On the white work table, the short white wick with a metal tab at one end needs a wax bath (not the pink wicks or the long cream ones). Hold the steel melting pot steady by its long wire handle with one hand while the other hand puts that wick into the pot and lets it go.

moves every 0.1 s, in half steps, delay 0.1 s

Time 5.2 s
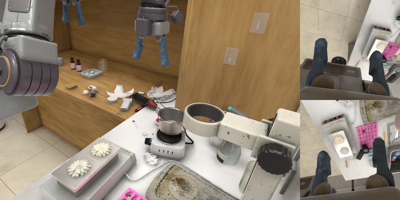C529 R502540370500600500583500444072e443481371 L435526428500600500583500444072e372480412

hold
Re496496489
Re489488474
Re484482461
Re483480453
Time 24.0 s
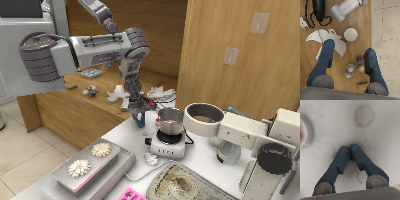C529 R497634428524595480438499422000e489537405 L459585491512598483416500445050e405491506

R472504521
R467504525
R464504525
R464504525
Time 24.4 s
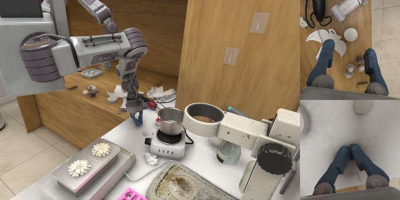C529 R493634431524595480438499422000e487537407 L459585491512598483416500445050e405491506

R465504524
R469504522
R474504518
R481504513
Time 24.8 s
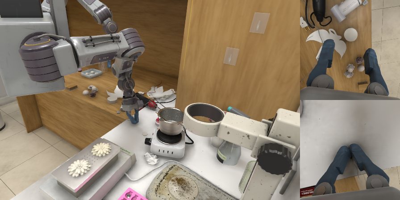C529 R489633435524595480438499422000e485538410 L459585491512598483416500445050e405491506

R486504509
R491502506
R492498504
R496488502
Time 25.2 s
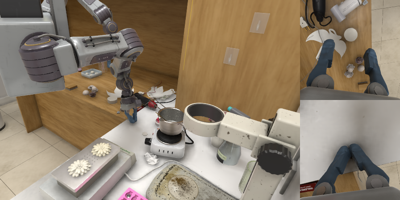C529 R487634436524595480438499422000e483538412 L459585491512598483416500445050e405491506

R492478504500498500520
R475478521500490500500
R450486540500482500500
R435494551500478500500
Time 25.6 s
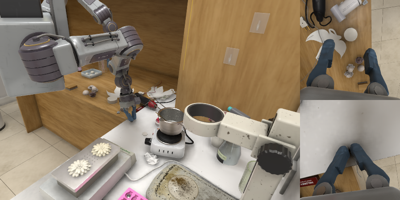C529 R486631437524595480439499421003e483536412 L458585491512598483416500445050e405491506

R436498550500478500500
R455500534500484500500
hold
hold
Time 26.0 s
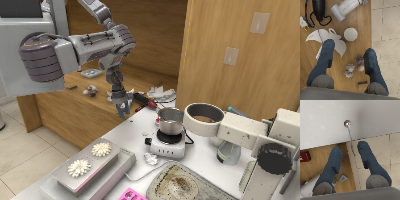C529 R476630445527595484449499414026e477537419 L458585491512598483416500445050e405491506

hold
hold
R498504499502494501490
R495510496503490500500
R495514496503488500500e509514494
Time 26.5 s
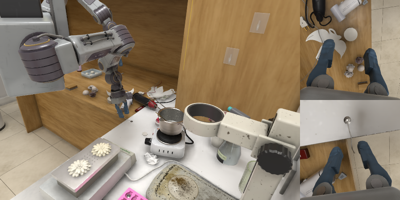C529 R475630445527595484450499413026e476537419 L458585491512598483416500445050e405491506

R495518496502490501500e509520494
R498522499e508526496
R501524498500496500500e505530496
R500520497
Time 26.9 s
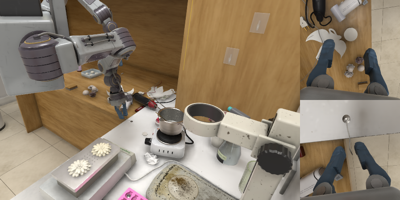C529 R474633445527595487455500410016e477539418 L458585491512598483416500445050e406490506

R498512499
R500506500
hold
hold
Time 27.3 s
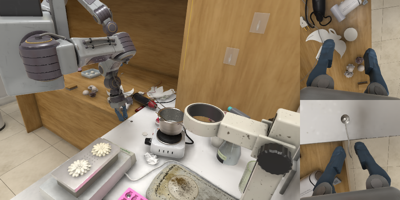C529 R474635445528595487456500410016e477542418 L458585491512598483416500445050e406490506

R500500500500500500484
hold
hold
hold
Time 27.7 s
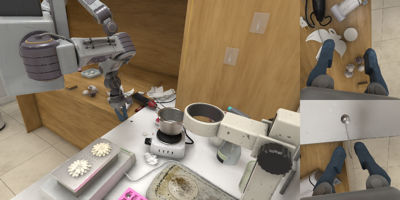C529 R474636445528595487456500410013e477542418 L458585491512598483416500445050e406490506

hold
hold
hold
hold
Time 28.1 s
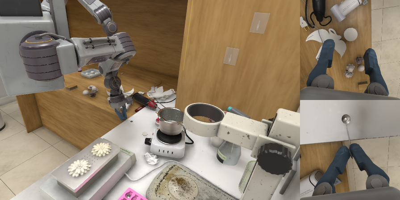C529 R474636445528595487456500410001e477542418 L458585491512598483416500445050e406490506

hold
hold
R501484498
R505466496502498501500
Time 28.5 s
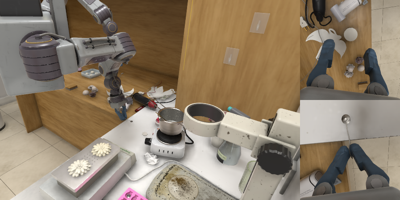C529 R474636445528595487456500410001e477542418 L458585491512598483416500445050e406490506

R519444487502494507500
R534430478504490515500 L504500495498500499500
R540408470505484521500 L521498475492500497500
R540390470507480528500 L541498451488500493500
